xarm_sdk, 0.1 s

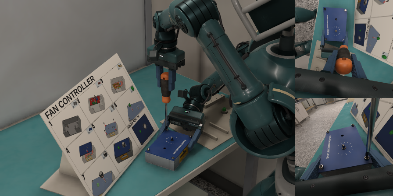R 333 -33 880, 22 89 -39, 97 -24 0, 100. L 372 -69 1063, -1 2 -100, 92 -39 -2, 33. Base. Camera 42 1240 1783, 25 -83 -49, -96 -28 -2
right.set_servo_cartesian([333.5, -33.2, 879.5, -179.9, -66.8, 76.1])
right.set_gripper_position(773)
left.set_servo_cartesian([371.9, -69.3, 1063.2, -179.1, -0.6, 66.9])
left.set_gripper_position(255)
base.move(0.0, 0.0, 0.0)

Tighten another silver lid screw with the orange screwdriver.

right.set_servo_cartesian([333.3, -33.3, 879.5, -179.9, -66.8, 76.1])
right.set_gripper_position(696)
left.set_servo_cartesian([371.9, -69.3, 1057.7, -179.1, -0.6, 65.9])
left.set_gripper_position(0)
base.move(-0.2, 0.0, 0.0)
